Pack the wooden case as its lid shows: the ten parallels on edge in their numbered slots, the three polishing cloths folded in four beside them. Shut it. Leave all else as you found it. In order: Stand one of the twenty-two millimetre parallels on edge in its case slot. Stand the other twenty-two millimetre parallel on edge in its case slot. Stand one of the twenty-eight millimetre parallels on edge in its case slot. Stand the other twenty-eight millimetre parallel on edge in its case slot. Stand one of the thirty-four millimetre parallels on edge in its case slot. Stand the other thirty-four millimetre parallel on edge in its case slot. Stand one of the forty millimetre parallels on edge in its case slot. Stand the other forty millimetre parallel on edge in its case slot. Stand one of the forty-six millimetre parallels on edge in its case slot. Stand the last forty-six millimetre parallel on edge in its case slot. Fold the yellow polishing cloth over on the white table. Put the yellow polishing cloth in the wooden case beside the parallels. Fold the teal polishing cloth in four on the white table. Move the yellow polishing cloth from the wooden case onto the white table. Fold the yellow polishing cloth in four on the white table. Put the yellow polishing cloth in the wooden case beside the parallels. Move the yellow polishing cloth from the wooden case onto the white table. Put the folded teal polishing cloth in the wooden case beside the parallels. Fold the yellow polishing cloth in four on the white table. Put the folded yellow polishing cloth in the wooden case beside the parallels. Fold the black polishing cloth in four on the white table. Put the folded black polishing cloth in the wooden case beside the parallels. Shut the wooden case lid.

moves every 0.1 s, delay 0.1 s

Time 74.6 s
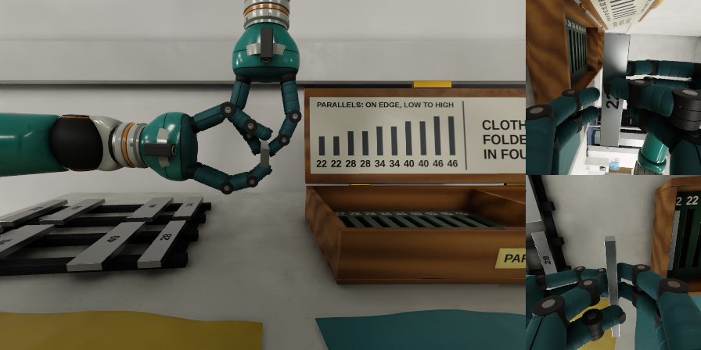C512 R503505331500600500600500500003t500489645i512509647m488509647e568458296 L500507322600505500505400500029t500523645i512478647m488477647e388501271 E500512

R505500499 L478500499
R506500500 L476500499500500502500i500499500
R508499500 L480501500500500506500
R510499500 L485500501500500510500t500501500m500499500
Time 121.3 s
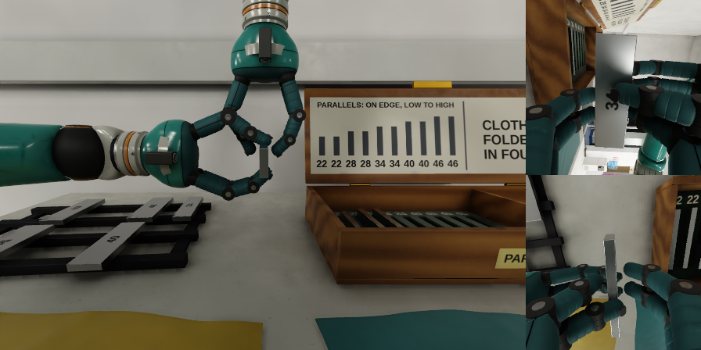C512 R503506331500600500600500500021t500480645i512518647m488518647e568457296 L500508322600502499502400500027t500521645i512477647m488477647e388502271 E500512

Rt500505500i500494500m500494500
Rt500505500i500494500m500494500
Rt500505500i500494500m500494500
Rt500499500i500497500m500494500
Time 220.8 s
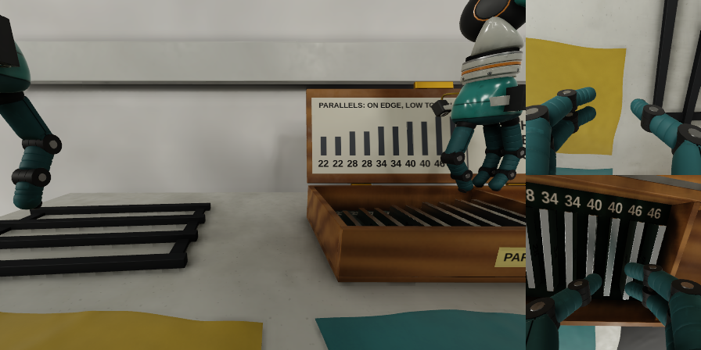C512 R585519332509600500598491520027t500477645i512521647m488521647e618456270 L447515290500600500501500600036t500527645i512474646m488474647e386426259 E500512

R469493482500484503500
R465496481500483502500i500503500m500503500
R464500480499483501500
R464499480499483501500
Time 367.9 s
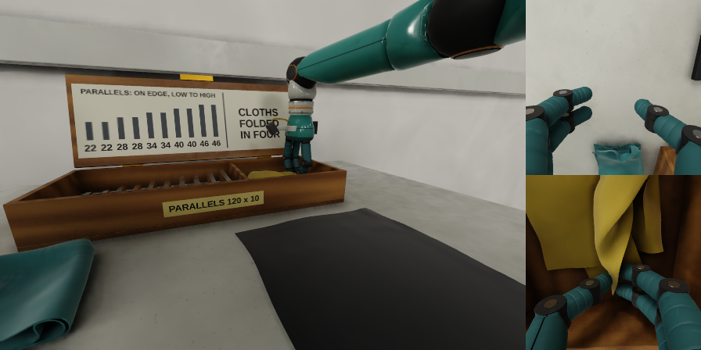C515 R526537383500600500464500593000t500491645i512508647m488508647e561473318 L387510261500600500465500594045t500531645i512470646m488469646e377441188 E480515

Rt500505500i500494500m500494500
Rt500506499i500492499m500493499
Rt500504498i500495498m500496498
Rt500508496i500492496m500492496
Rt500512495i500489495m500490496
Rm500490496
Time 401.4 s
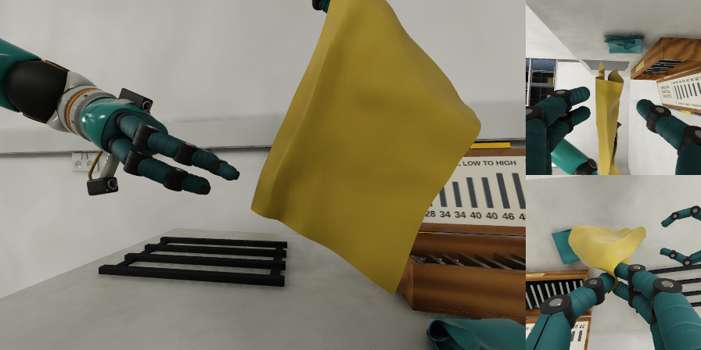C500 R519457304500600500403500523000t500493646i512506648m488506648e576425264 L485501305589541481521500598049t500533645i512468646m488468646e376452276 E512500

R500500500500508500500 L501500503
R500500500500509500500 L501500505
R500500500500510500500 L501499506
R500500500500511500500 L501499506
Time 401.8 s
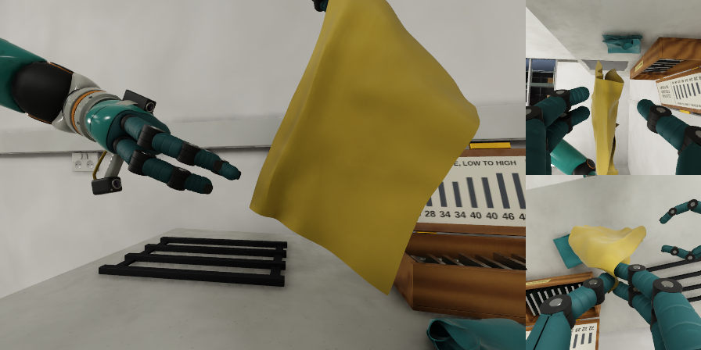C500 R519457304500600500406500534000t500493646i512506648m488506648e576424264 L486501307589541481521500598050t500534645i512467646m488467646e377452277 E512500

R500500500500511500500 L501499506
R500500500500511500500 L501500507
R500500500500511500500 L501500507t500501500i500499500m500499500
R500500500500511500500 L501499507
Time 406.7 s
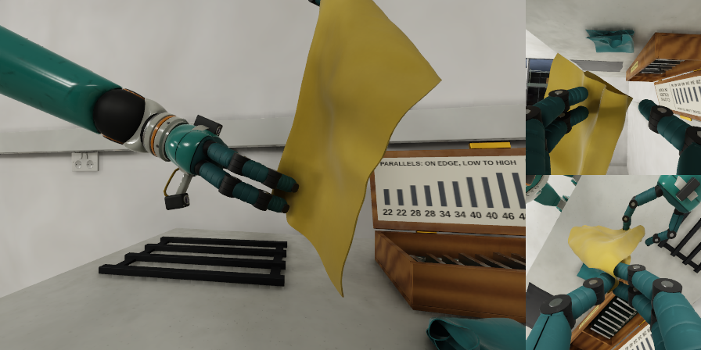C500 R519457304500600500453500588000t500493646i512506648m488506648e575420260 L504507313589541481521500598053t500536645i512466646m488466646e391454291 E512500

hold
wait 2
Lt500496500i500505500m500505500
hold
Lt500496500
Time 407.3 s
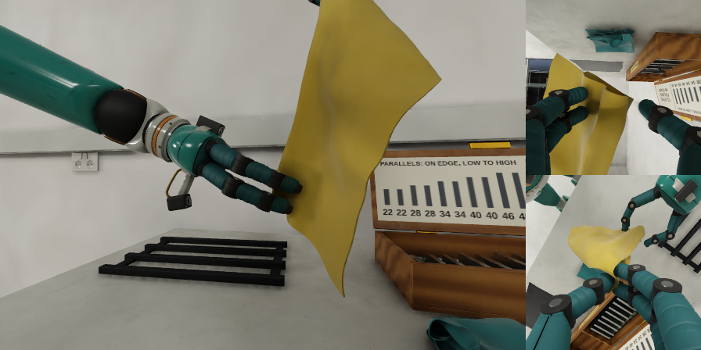C500 R519457304500600500453500588000t500493646i512506648m488506648e575420260 L504507313589541481521500598052t500535645i512466646m488466646e391454292 E512500

Lt500496500i500505500m500505500
Lt500496500i500505500m500505500
Lt500496500i500505500m500505500
Lt500496500i500505500m500505500
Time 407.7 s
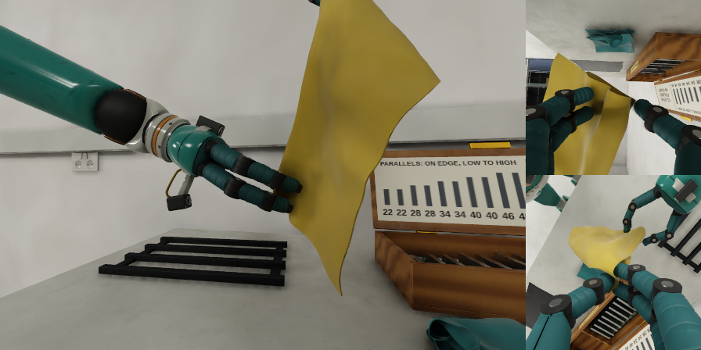C500 R519457304500600500453500588000t500493646i512506648m488506648e575420260 L504507313589541481521500598041t500530645i512472646m488472646e391454292 E512500

Lt500496500i500505500m500505500
Lt500496500i500505500m500505500
Lt500496500i500505500m500505500
Lt500496500i500505500m500505500
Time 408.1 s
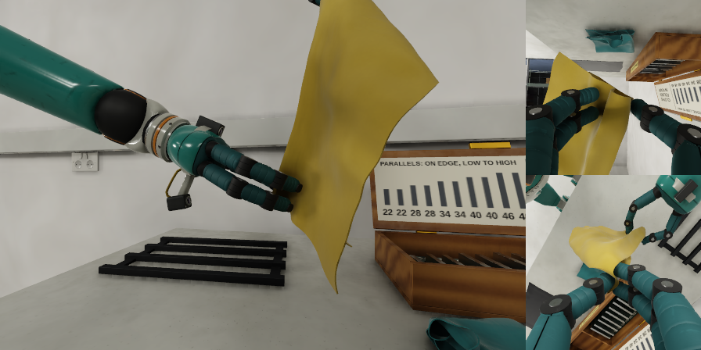C500 R519457304500600500453500588000t500493646i512506648m488506648e575420260 L504507313589541481521500598030t500525645i512478646m488478646e391454292 E512500

Lt500496500i500505500m500505500
Lt500496500i500505500m500505500
Lt500496500i500505500m500505500
Lt500496500i500505500m500505500
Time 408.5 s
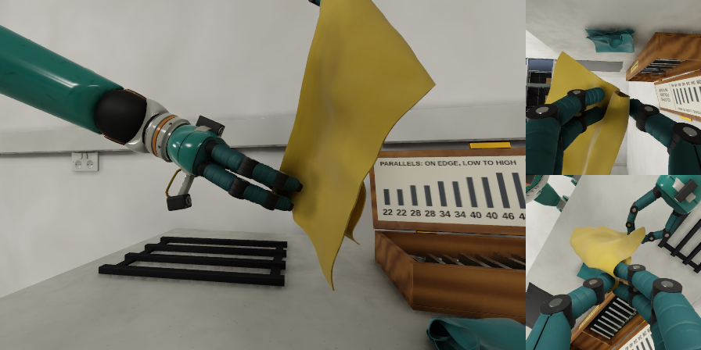C500 R519457304500600500453500588000t500493646i512506648m488506648e575420260 L504507313589541481521500598020t500521645i512484646m488483646e391454292 E512500

Lt500496500i500505500m500505500
Lt500496500i500505500m500505500
Lt500496500i500505500m500505500
Lt500496500i500505500m500505500
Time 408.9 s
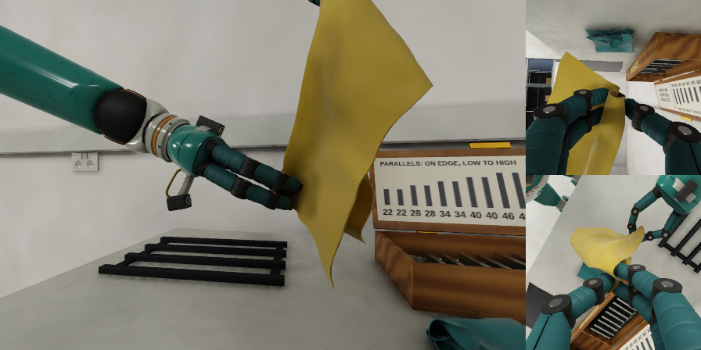C500 R519457304500600500453500588000t500493646i512506648m488506648e575420260 L504507313589541481521500598010t500516645i512489647m488489647e391454292 E512500

Lt500496500i500505500m500505500
Lt500496500i500505500m500505500
Lt500496500i500505500m500505500
Lt500496500i500505500m500506500
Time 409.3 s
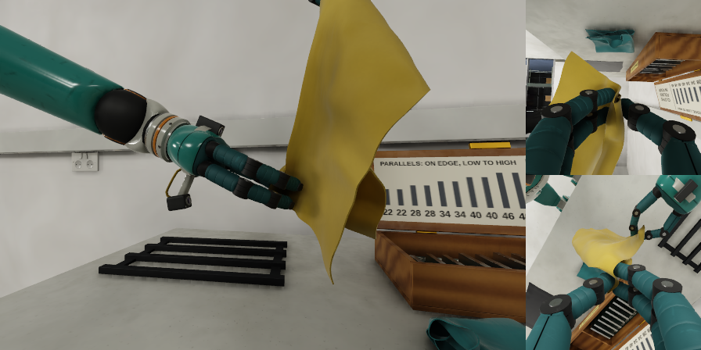C500 R519457304500600500453500588000t500493646i512506648m488506648e575420260 L504507313589541481521500598001t500512645i512494647m488494647e391454292 E512500

Lt500495500
Lt500498499i500503499m500503499
Lt500493497i500507497m500506497
Lt500489496i500510496m500509496
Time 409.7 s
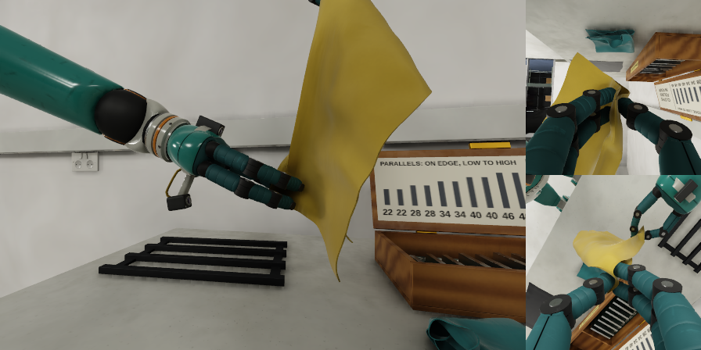C500 R519457304500600500453500588000t500493646i512506648m488506648e575420260 L504507313589541481521500598000t500512647i512495648m488495648e391454292 E512500

Lt500489496m500510496
Li500509496
hold
hold
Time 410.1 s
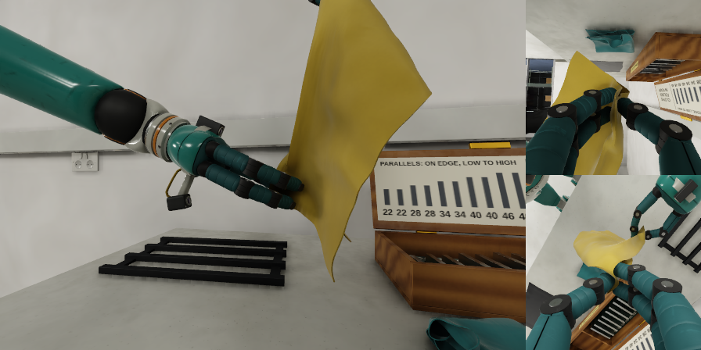C500 R519457304500600500453500588000t500493646i512506648m488506648e575420260 L504507313589541481521500598000t500512647i512496648m488496648e391454292 E512500

hold
hold
R500501500500501500500 L499500500
R500503499500502500500 L497500499501500502500
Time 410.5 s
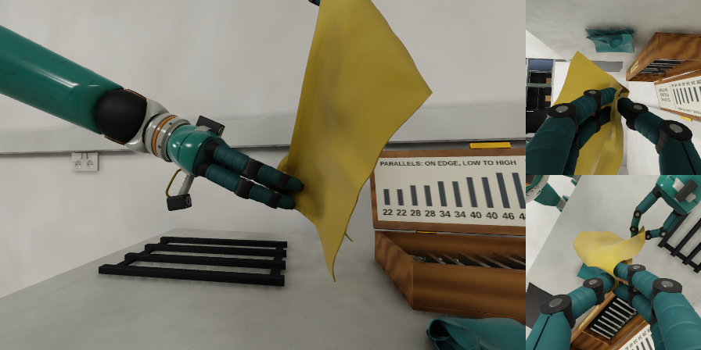C500 R519457304500600500453500588000t500493646i512506648m488506648e575420260 L504507313589541481521500598000t500512647i512496648m488496648e391454292 E512500

R500505498500503500500 L494500498501500505500
R501509497500504500500 L491499498501500507500
R501512497500506500500e505499497 L489499497502500508500e501480492
R501515496500508500500 L488499496502500510500
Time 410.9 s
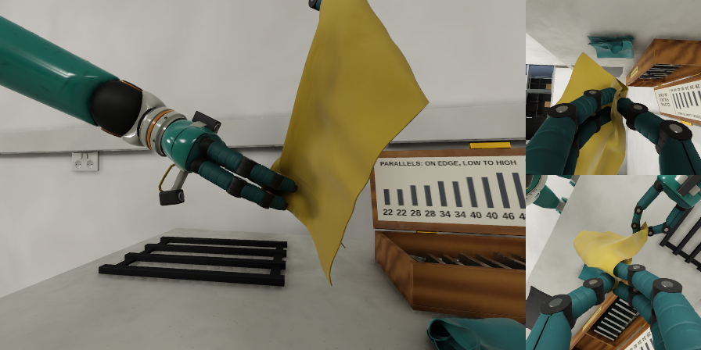C500 R519460303500600500457500590000t500493646i512506648m488506648e576420260 L501507312587547482520500598000t500512647i512496648m488496648e391450290 E512500

R501516495500509500500 L486499496502500511500
R501518496499509500500 L486500496502500511500
R501518496499509500500 L486499495502500511500
R501518495500509500500 L486499496502500511500
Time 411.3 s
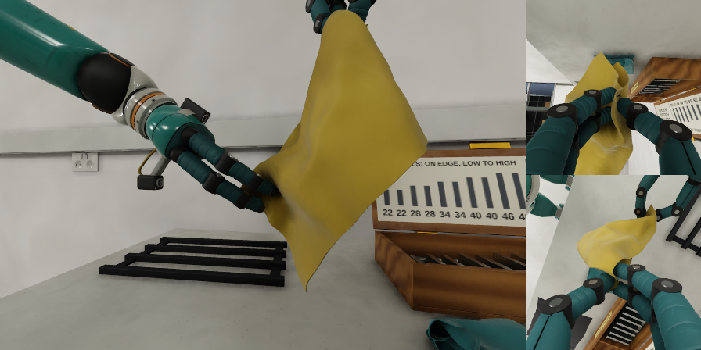C500 R519467302500600500469500595000t500493646i512506648m488506647e579421260 L495507310578560484521500598000t500512647i512496648m488496648e391441286 E512500

R501517495500509500500 L486499496502500511500e498489491
R501517495500509500500 L486499495502500511500e497493492
R501519495500509500500 L486499496503500511500e497493492
R501518495500508500500 L486499496502500511500e498494493
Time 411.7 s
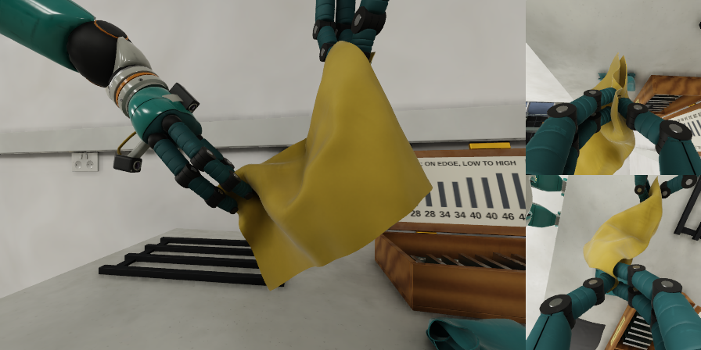C500 R519475299500600500482500598000t500493646i512506648m488506647e582422259 L489507308568572486520500598000t500512647i512496648m488496648e390436281 E512500

R501517495500508500500 L487499495502500511500e498495494
R500517496500507500500 L487500495502500511500e498497496
R499517496500506500500 L488500495502500511500e499497497
R499518495500506500500 L488502495502500511500e500498498
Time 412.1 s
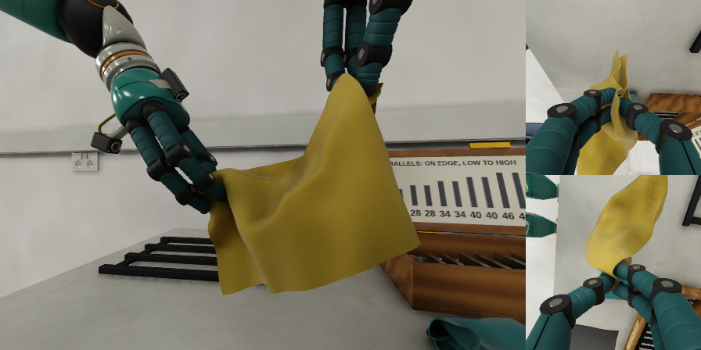C500 R520483297500600500494500600000t500493646i512506648m488506647e583423259 L482507306555583489520500598000t500512647i512496648m488496648e389434279 E512500

R500519495500506501500 L488501495502500511500e500499499
R499518495500505501500 L488500495502500511500e500499499
R499518495500505500500 L489501494502500511500e501498500
R499519496500505500500 L489502494502500511500e501501502
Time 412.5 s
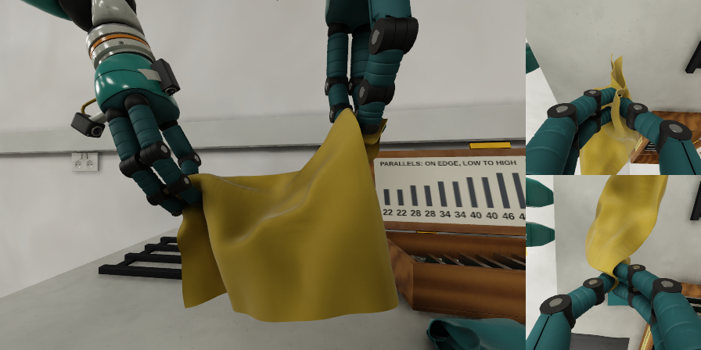C500 R519491295500600500503500600000t500493646i512506648m488506647e585425260 L477508304540591492520500598000t500512647i512496648m488496648e389433278 E512500

R498516496500505500500 L488500495502500511500e502500502
R499518495500505500500 L488502495502500511500
R499518495500505500500 L489501495502500510500
R499518495500505500500e497501502 L489502495502500511500e505496502
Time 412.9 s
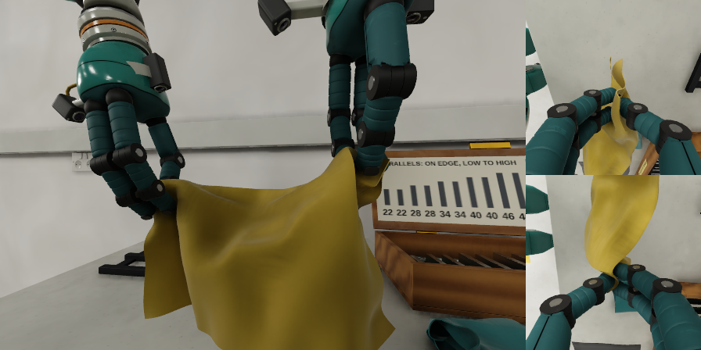C500 R519499293500600500510500599000t500493646i512506648m488506647e584426261 L471509302525597495520500598000t500511647i512496648m488497648e390433278 E512500

R499517496500504500500 L489501495502500511500e504500504
R499515497500504500500 L489501495502500510500
R499513496500504500500 L490501496502500509500
R499510497500503500500 L492501496501500507500
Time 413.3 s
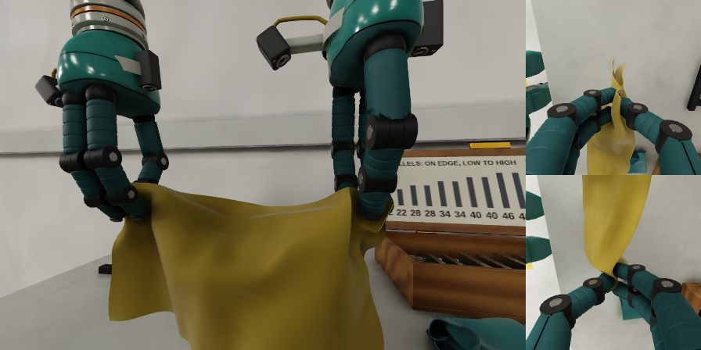C500 R518506292500600500517500599000t500493646i512506648m488506647e584427263 L465509300509600498521500598000t500511647i512497648m488497648e392431279 E512500

R500507498500502500500 L495501497501500505500
L497501499500500503500m500508496
R500501500 L498501499500500502500
hold
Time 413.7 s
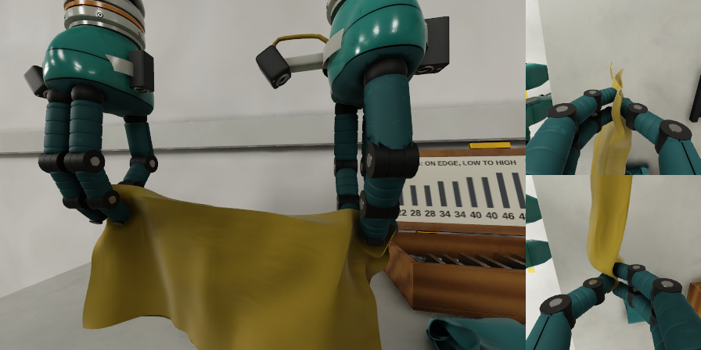C500 R518510290500600500521500598000t500493646i512506648m488506647e583428263 L463510299501600500521500598000t500511646i512497648m488497648e393430280 E512500

hold
hold
hold
hold
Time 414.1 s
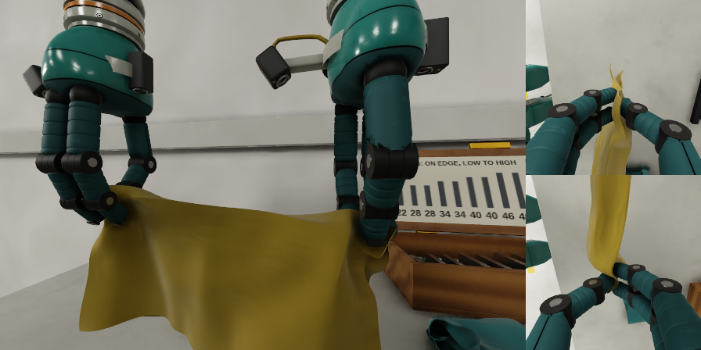C500 R518510291500600500520500598000t500493646i512506648m488506647e583428263 L462510299500600500521500598000t500511646i512497648m488498648e394430280 E512500

L501500500
hold
hold
hold
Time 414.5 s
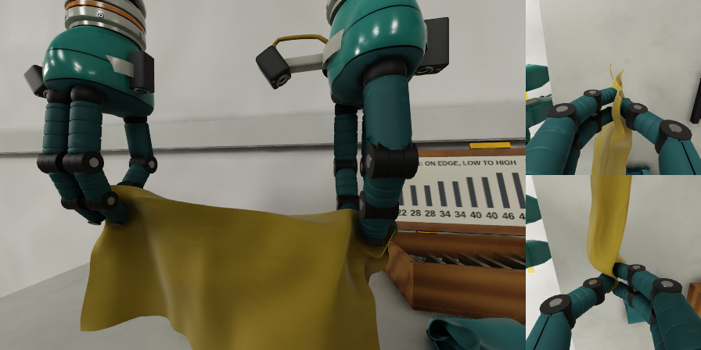C500 R518510291500600500520500598000t500493646i512506648m488506647e583428263 L463510299500600500521500598000t500511646i512497648m488498648e394430280 E512500

E502504
E512524
E527554
E541581
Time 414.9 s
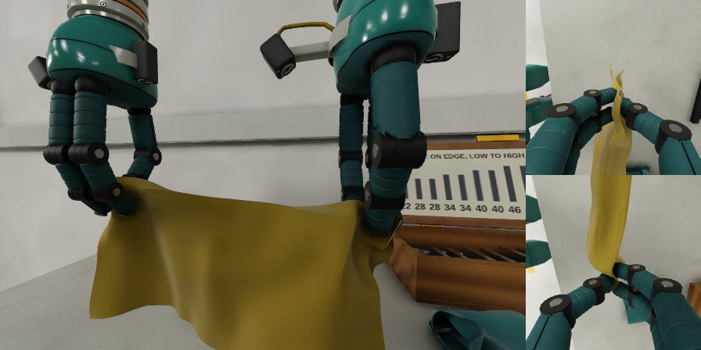C501 R519509290500600500522500598000t500493646i512506648m488506647e584427262 L464509299500600500522500598000t500511646i512497648m488498648e395429281 E513503

E545590
E539577
E524548
hold
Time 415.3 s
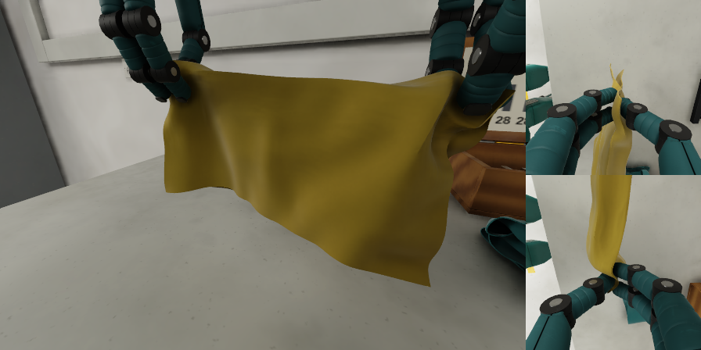C522 R532503288500600500538500592000t500493646i512506648m488506647e591421249 L479503306500600500538500592000t500511646i512497648m488498648e408423300 E524523

hold
hold
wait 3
R500501500 L500501501
R500503501 L500502501
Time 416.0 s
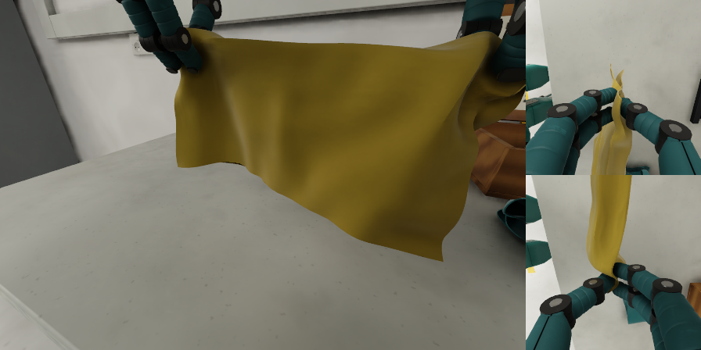C526 R532496284500600500542500591000t500493646i512506648m488506647e589415242 L480497304500600500543500591000t500511646i512497648m488498648e409417302 E525526

R501507502 L500507503
R503511503 L499511504
R504515504 L499515507
R505517506 L501517508
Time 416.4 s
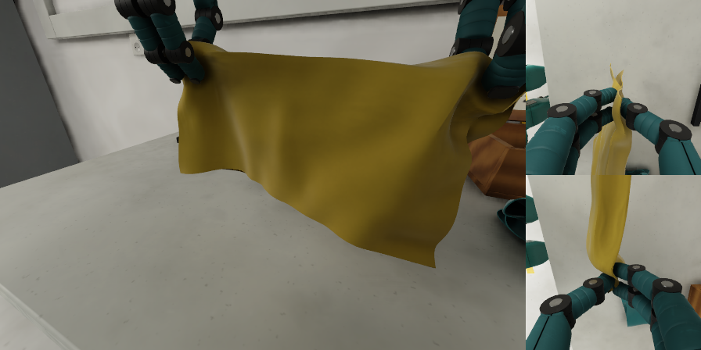C526 R533499284500600500542500591000t500493646i512506648m488506647e590416243 L480500306500600500543500591000t500511646i512497648m488498648e409418303 E525526

R506517509 L503517510
R506517511 L504517512
R506516512 L505516514
R506515514e499508507 L506515514
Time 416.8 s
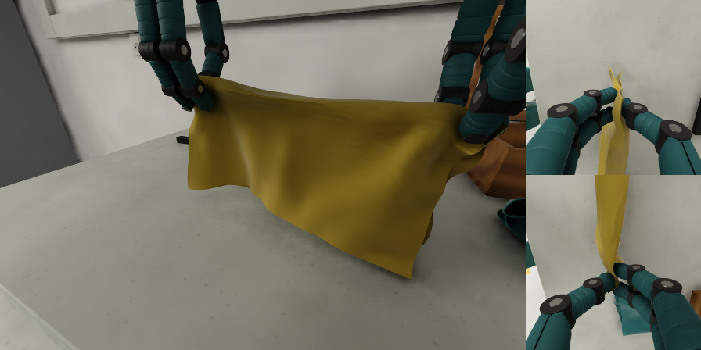C526 R535507288500600500542500591000t500493646i512506648m488506647e590421247 L481507310500600500543500591000t500511646i512497648m488498648e412420306 E525526

R506514514e498509508 L507514514
R506514514e499509508 L506514514
R507514514e499509507 L507514514
R507514514 L507514515e513503506
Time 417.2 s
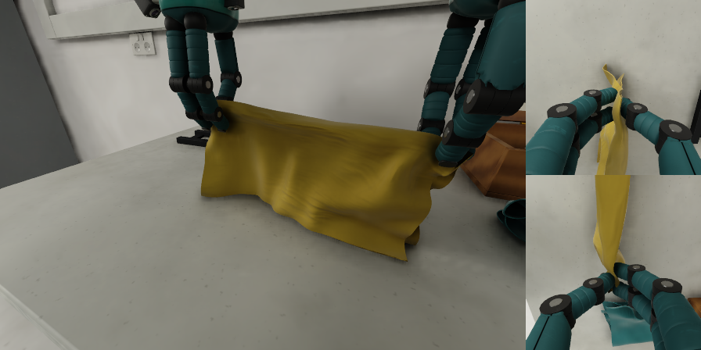C526 R538514294500600500542500591000t500493646i512506648m488506647e590425250 L484514316500600500543500591000t500511646i512497648m488498648e417423309 E525526

R506513515 L506513515e513504506
R506513515 L507513514
R506515514 L507515514
R507513515 L507514515
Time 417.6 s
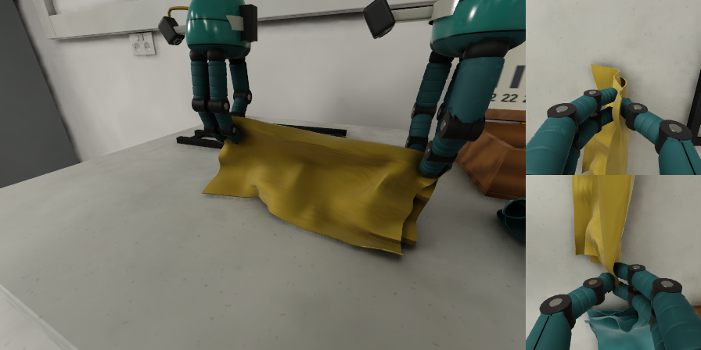C526 R541520300500600500542500591000t500493646i512506648m488506647e589430253 L487520322500600500542500591000t500511646i512497648m488498648e422426312 E525526

R507513515 L507513515
R506513515501500501500 L507512515
R506513515 L507513515
R507513515 L507513515
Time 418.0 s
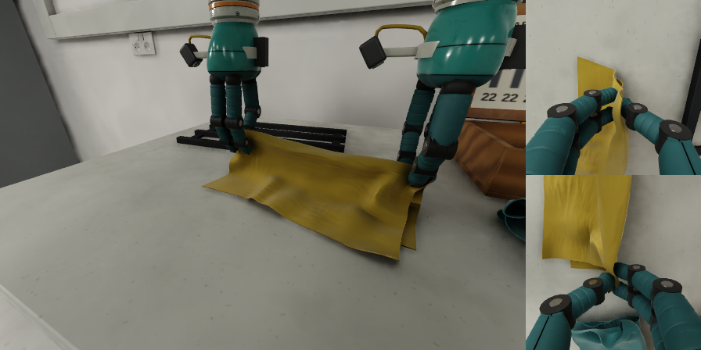C526 R544526307500600500542500591000t500493646i512506648m488506647e589435256 L490525329500600500542500591000t500511646i512497648m488498648e427430315 E525526

R507513515 L507512515
R506511515 L506511514
R505509513 L506510512
R505508510 L505508510
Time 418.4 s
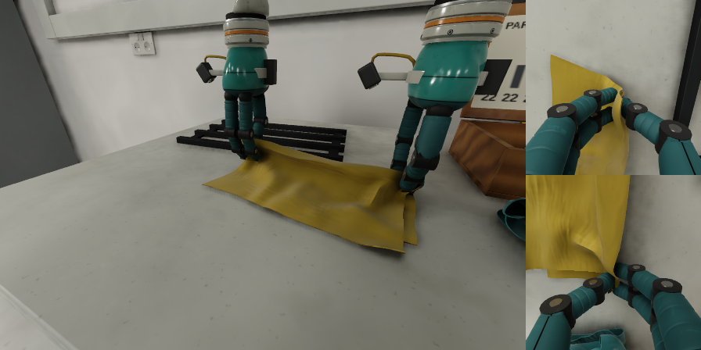C526 R547531313500600500542500591000t500493646i512506648m488506647e588441259 L493531335500600499542500591000t500511646i512497648m488498648e432434318 E525526

R503505507 L503505507
R501502504
L500500501
hold
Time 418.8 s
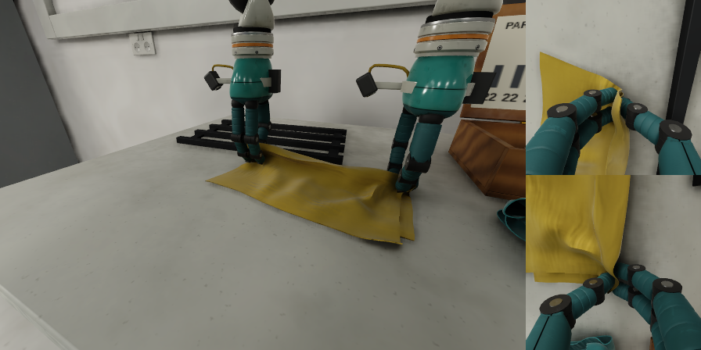C526 R549533317500600500542500591000t500493646i512506648m488506647e587444260 L495533338500600500542500591000t500511646i512497648m488498648e434436319 E525526

hold
Ri500489495
Rt500507496i500494496m500495497 Lt500494496i500503497m500502497
Rt500497499i500504498m500504499 Lt500501499i500494499m500493499
Rt500490499i500510498m500511499 Lt500507499i500487499m500487499
Rt500488500i500511499m500512500 Lt500508500i500487500m500486500
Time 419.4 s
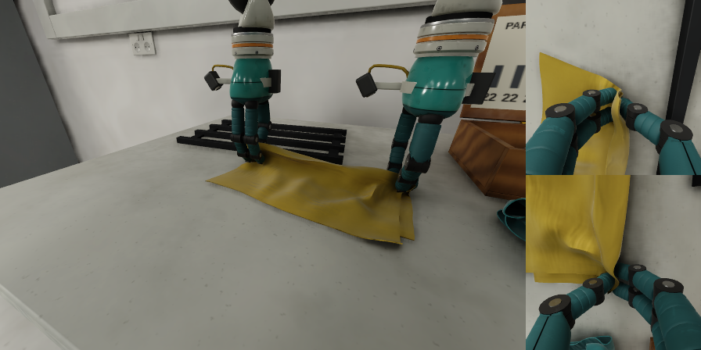C526 R549533317500600500542500591000t500493645i512507647m488506647e587444261 L495533339500600500542500591000t500511645i512495647m488496647e434436319 E525526

Li500490500
Rt500496500m500504500 Lm500495500
Ri500501500 Li500499500
hold
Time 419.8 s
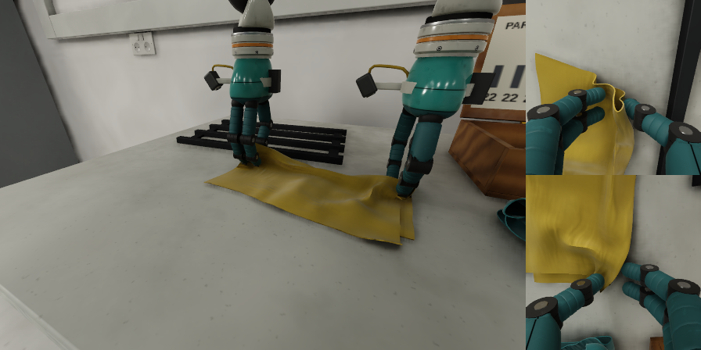C526 R549533317500600501542500591019t500482645i512517646m488517647e587444260 L495533339500600500542500591019t500518645i512483647m488483646e434436319 E525526

hold
R501499500 Lt500499500
R501498500t500498500i500502500m500502500 L500498500t500501500i500498500m500499500
R500494500 L500495500
R499491500t500497500i500503500m500503500 L500492500t500503500i500497500m500497500
R500488500e498490498 L500490500
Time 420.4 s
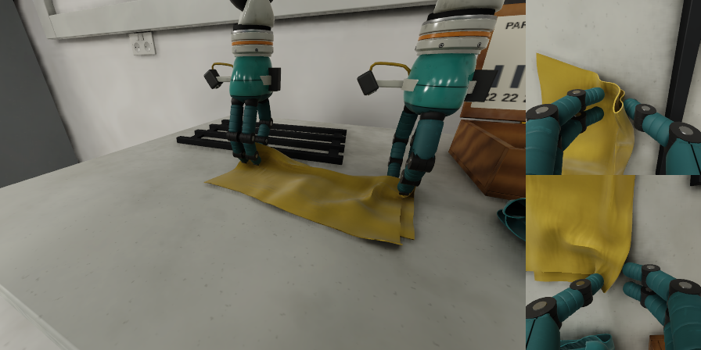C526 R549532317500600501542500591021t500481645i512518646m488518646e587443260 L495532339500600500542500591020t500519645i512482647m488482646e434436319 E525526

R500487499t500496500i500504500m500504500e498490498 L499489499t500503500i500497500m500496500
R499487498500497500500 L495487499
R497489497500493500500t500496500i500504500m500504500 L491486499t500503500i500496500m500497500
R495490495500489500500t500498500 L487486498
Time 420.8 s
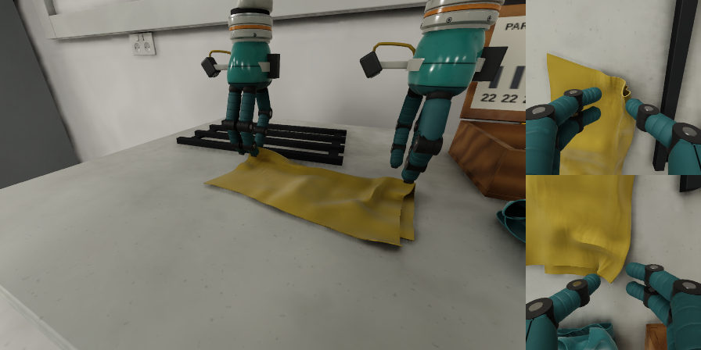C526 R549527316500600501541499591028t500477645i512522646m488522647e587440259 L494528338500600500542500591026t500522646i512479647m488479646e432434317 E525526

R494490494500486500500t500497500i500503500m500503500 L483486497t500504500i500496500m500497500
R494491493501484500500 L480485497e482490491
R493491492501483499500t500497500i500503500m500503500 L480484497t500504500i500497500m500496500
R493491493501483500500 L481485497
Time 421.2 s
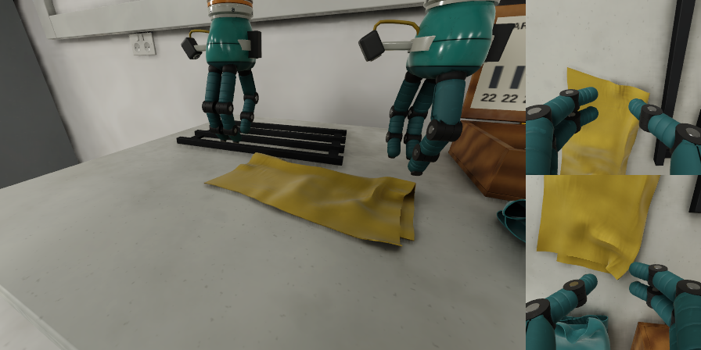C526 R546523314500600501522499598034t500474645i512525646m488525647e588438258 L487521337500600500542500591033t500526646i512475647m488476646e424430315 E525526

R493491493501483500500t500498500i500503500m500503500 L481485498t500503500i500497500m500496500
R494493493501483500500e501494497 L480485498
R494495495501483500500i500501500m500501500 L480485497t500503500i500497500m500497500
R495497497500483500500 L479487497
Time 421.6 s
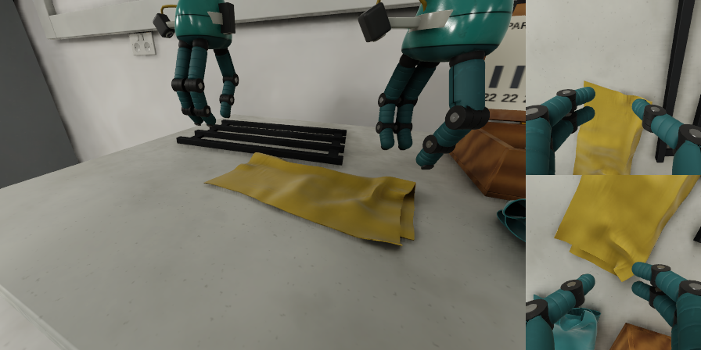C526 R543519311500600503496497600039t500472645i512528646m488528647e589435256 L478514336501600500543500590040t500529646i512473647m488472646e414427310 E525526

R497499498500483500500 L479488499i500498500
R498501499500483500500 L478491500
R497501499500483500500 L476493500
R496501499500483500500 L475495500
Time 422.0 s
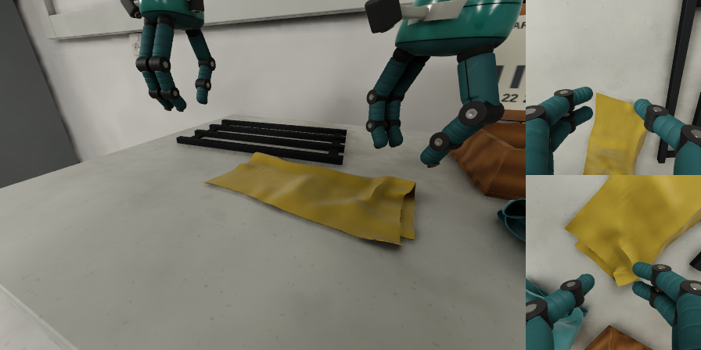C526 R541518310499600503470497595040t500471645i512528646m488528647e590436256 L469509336501600500543500591044t500531646i512470647m488470646e405427306 E525526

R497501499500483500500e499501501 L475496501
R497501499500483500500 L475497501
R497500499500483500500 L475497501
R497501498500483500500 L475496501500500501500
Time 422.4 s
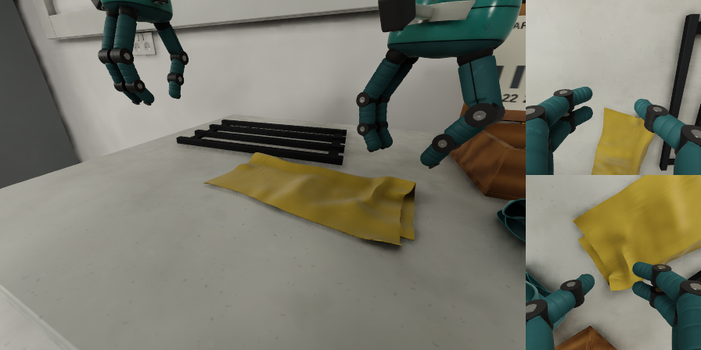C526 R540519309499600502446497584040t500471645i512528646m488528647e589437257 L458507336501600500543500590044t500531646i512470647m488470646e395430301 E525526

R497501499500483500500 L476496501
R497501499500483500500 L476496501
R497501499500483500500 L475496501
R497500499500485500500e499500501 L478497501
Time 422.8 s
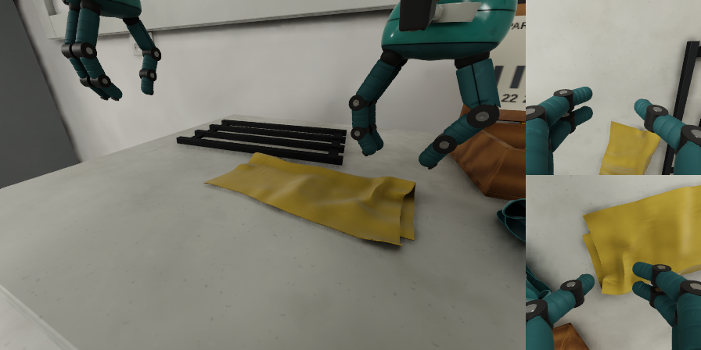C526 R539519309498600502426497567040t500471645i512528646m488528647e590440257 L448506336500600500543500590044t500531646i512470647m488470646e387434295 E525526

R498501499500487500500 L482498500
R498501499500491500500 L488498500
R499500500500495500500 L494498501
R500500500 L498500501
